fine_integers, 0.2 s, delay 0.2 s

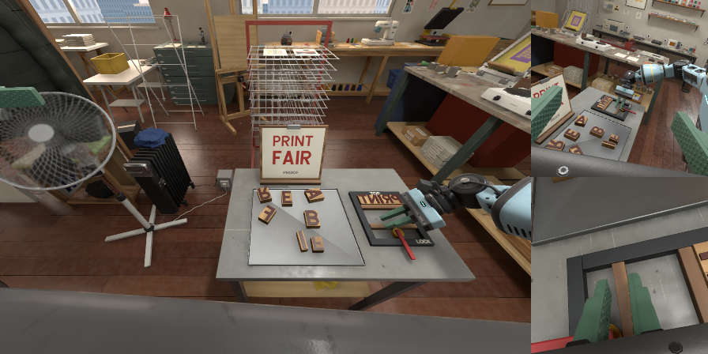R 444 -365 42, -4 69 -72, 100 6 0, 19. L 275 291 456, 36 -93 -7, -93 -36 -1, 110. Base. Camera 124 4 542, 71 4 -71, 6 -100 0
44441,-36475,4179,-17137,-18127,-6935,1872,27525,29090,45624,15270,-10645,14387,11000,0,0,0

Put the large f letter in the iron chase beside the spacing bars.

44836,-29431,7791,-18228,-17343,-7245,6824,27519,29108,45608,15273,-10644,14386,11000,-6,-18,1
